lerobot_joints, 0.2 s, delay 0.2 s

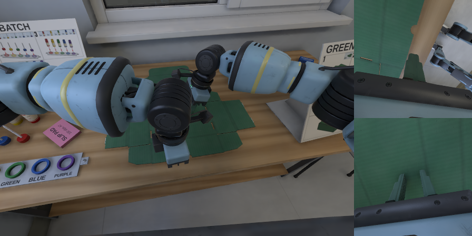R joints 117 23 -91 76 96 -74 -45, 596 -72 777, -2 26 -97, 99 11 0, 31. L joints 125 14 -96 113 89 -84 20, 386 -6 814, 0 0 -100, -98 -18 0, 0. Torso joints 311. Base. Camera 215 -5 1205, 62 -4 -79, -6 -100 0
{"right_j1.pos": 116.7, "right_j2.pos": 22.7, "right_j3.pos": -91.4, "right_j4.pos": 75.5, "right_j5.pos": 95.6, "right_j6.pos": -73.8, "right_j7.pos": -44.9, "right_grip.pos": 28, "left_j1.pos": 124.8, "left_j2.pos": 13.7, "left_j3.pos": -95.5, "left_j4.pos": 113.3, "left_j5.pos": 89.5, "left_j6.pos": -84.4, "left_j7.pos": 19.7, "left_grip.pos": 0, "t1.pos": 310.8, "forward.pos": 0.0, "left.pos": 0.0, "turn_left.pos": 0.0}

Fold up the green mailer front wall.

{"right_j1.pos": 115.2, "right_j2.pos": 22.2, "right_j3.pos": -92.2, "right_j4.pos": 74.6, "right_j5.pos": 94.7, "right_j6.pos": -72.3, "right_j7.pos": -45.5, "right_grip.pos": 28, "left_j1.pos": 121.0, "left_j2.pos": 12.4, "left_j3.pos": -99.2, "left_j4.pos": 113.2, "left_j5.pos": 84.1, "left_j6.pos": -82.3, "left_j7.pos": 17.3, "left_grip.pos": 0, "t1.pos": 310.2, "forward.pos": 0.1, "left.pos": 0.1, "turn_left.pos": 0.0}
